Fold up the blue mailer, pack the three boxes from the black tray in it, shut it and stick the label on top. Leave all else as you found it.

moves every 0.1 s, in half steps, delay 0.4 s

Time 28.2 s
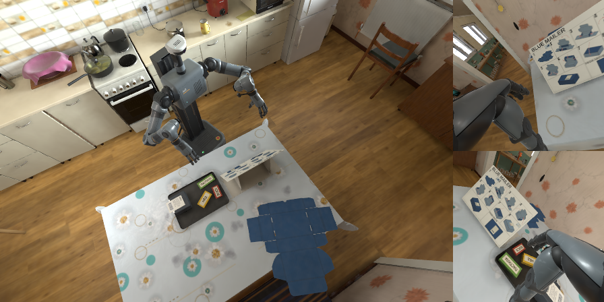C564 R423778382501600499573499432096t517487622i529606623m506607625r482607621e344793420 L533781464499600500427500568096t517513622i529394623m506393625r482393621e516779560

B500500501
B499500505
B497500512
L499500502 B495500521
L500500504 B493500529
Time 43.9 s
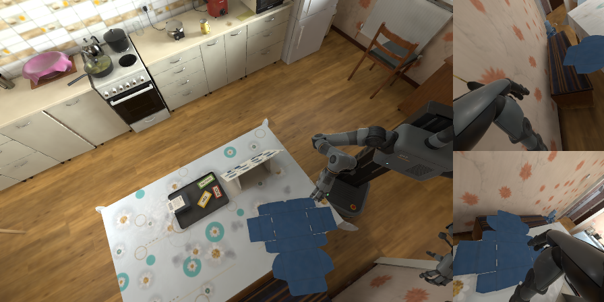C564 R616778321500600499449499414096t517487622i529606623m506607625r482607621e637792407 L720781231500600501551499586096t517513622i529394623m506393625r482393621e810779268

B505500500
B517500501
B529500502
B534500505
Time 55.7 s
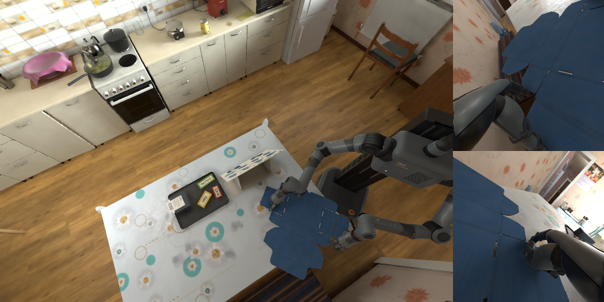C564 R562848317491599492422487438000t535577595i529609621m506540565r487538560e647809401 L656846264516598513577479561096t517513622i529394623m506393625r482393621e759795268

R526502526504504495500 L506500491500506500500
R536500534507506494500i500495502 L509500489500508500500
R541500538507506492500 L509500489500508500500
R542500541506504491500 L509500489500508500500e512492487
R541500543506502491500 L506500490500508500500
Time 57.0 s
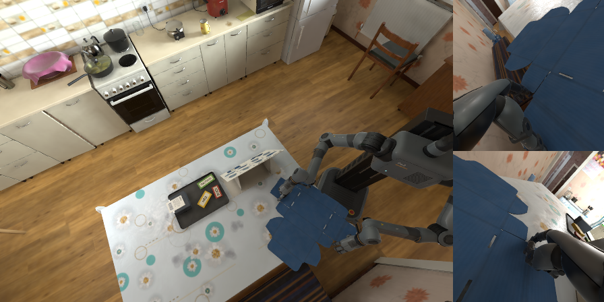C564 R580847335500600500419500441000t535577595i529609621m506540565r487538560e658807418 L659846259518598511584479551096t517513622i529394623m506393625r482393621e763793265

R538496544510494487500 L495500502500510500500
R539496542511494489500 L495500502500512500500
R540496544512494487500i500497501 L498500504500512500500
R540496544512494486500 L506500507500512500500
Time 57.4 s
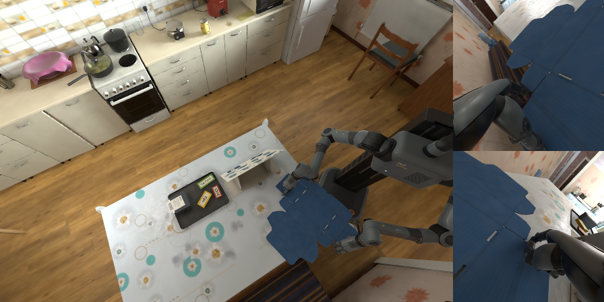C564 R587845343505600504422507438000t535577595i529609621m506540565r487538560e662804426 L660846259519598510587479545096t517513622i529394623m506393625r482393621e763792264

R539494542512494486500 L511500511500514500500
R540494540514492486500 L514500514500514500500
R537496537514492486500 L514500514500514500500
R527498528512494487500 L511500511500510500500
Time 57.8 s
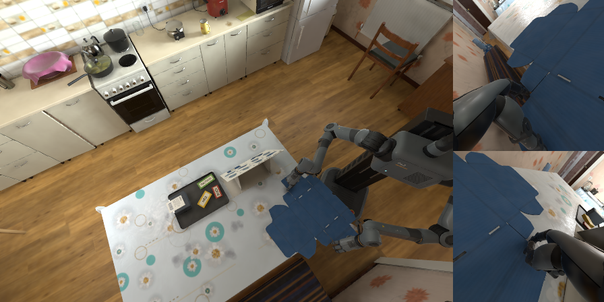C564 R596844353513598512426518436000t535577595i529610621m506540565r487538560e666800433 L659846259519598508590479537096t517513622i529394623m506393625r482393621e763792264

R518500520508496490500 L506500507500506500500
Ri500497501
hold
hold
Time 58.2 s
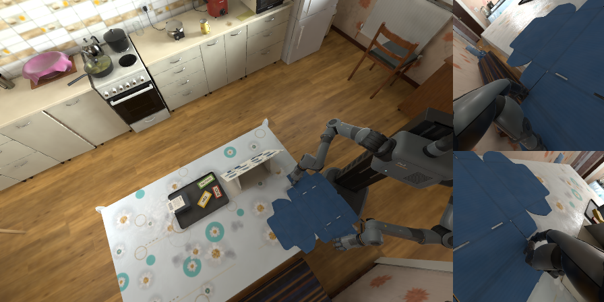C564 R605842362521596520431529434000t535577595i529610621m506540565r487538560e669795438 L662846262520598506594479528096t517513622i529394623m506393625r482393621e766792263

R502496501 L498492499
R500488500 L498484499
R496472498i500499500 L496470498
R495462496i500502499 L494462498
R494466498i500503499 L494466498
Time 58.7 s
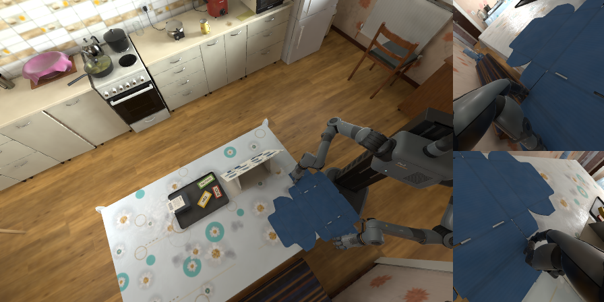C564 R607841364523594523433533433000t535577595i530610621m506540565r487538560e669794439 L662846263520598505595479525096t517513622i529394623m506393625r482393621e767792262

R496478498 L499480497
L498490499
R501496498 L500496500
hold
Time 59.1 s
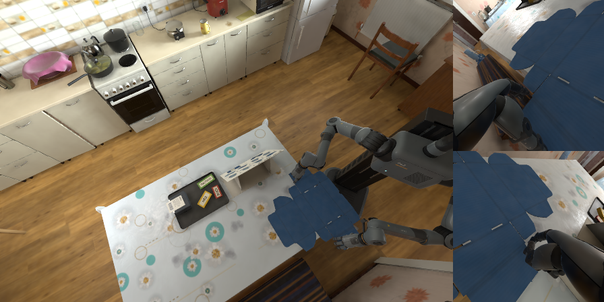C564 R607837364524594524433534434000t535577595i529607621m506540565r487538560e667793439 L662842262520598505595479525096t517513622i529394623m506393625r482393621e766790261

hold
hold
R501500498 L501500498
R500500496 L502500496 B499500498
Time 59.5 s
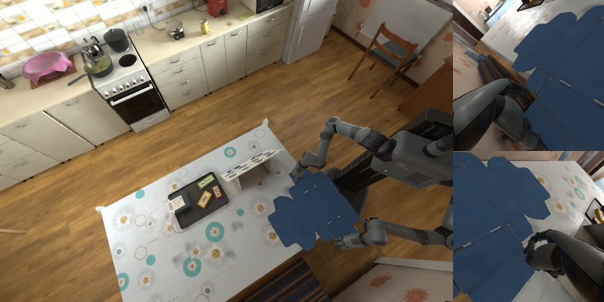C564 R606833364524594524433534434000t535577595i530610621m506540565r487538560e666793438 L661838262520598505595479525096t517513622i529394623m506393625r482393621e766789261

R500500496 L502500494 B499500496
R498500495 L502500496 B499500494
R497500490500498500500 L502500494 B498500492
R497500486 L504500491500498500500 B497500491
R498500484500498500500 L507500488500496500500 B497500489
R499500480500496500500 L510500485500496500500 B497500488
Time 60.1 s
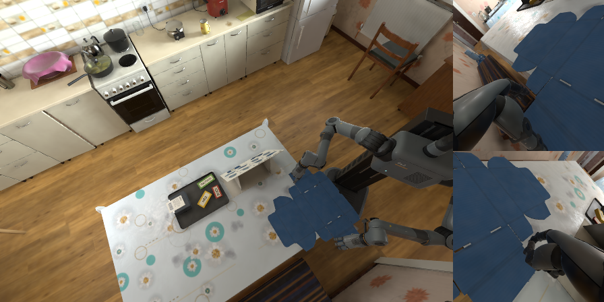C564 R606833364524594524433534434000t535577595i530610621m506540565r487538560e666793439 L661838262520598505595479525096t517513622i529394623m506393625r482393621e766789261

R497500475 L512500481500496500500 B497500487
R497500471500496500500 L513500479500496500500 B496500486
R496500466500494500500 L513500477500496500500 B495500485
R497500464498494499500 L516498476500494500500 B495500484
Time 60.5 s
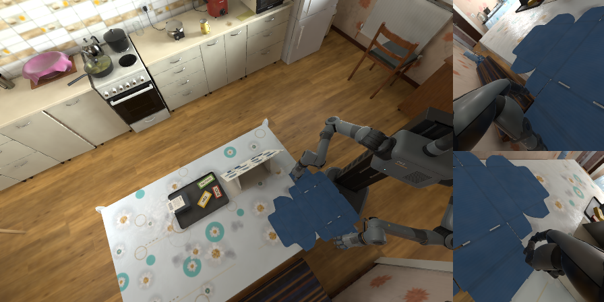C564 R606833366525594524432535435000t535577595i530610621m506540565r487538560e666793440 L660838263520598505595479524096t517513622i529394623m506393625r482393621e764789261

R495500464498494499500 L517498474500494500500 B495500483
R494500461500494500500 L518500473500494500500e516492492 B495500481
R496500457499494502500 L518502471500494500500 B494500480
R495500455499494502500 L519500469500492500500 B494500479
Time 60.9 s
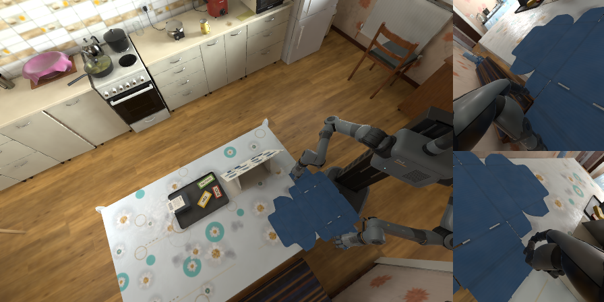C564 R606833367525594524432535435000t535577595i530610621m506540565r487538560e665794442 L659838264520598505595479522096t517513622i529394623m506393625r482393621e763788261

R495500453500492500500 L522500466500492500500 B494500479
R495500448500492500500 L523498464500492500500 B494500478
R494500446500492500500 L524500462501492498500 B493500477
R494500446498492499500 L526500463500492500500 B493500476
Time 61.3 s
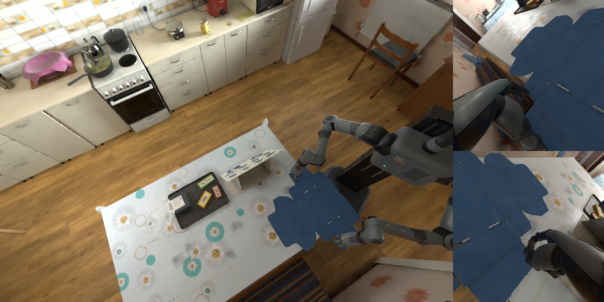C564 R606833368525594524431535436000t535577595i530610621m506540565r487538560e664794444 L658838265520598505595479522096t517513622i529394623m506393625r482393621e762787260

R494498446497490501500 L526500463500492500500 B493500476
R495500444499490502500 L527500461500490500500 B493500476
R493500443500490500500 L527500459500490500500 B493500476
R494500441500490500500 L528500457500490500500 B493500475
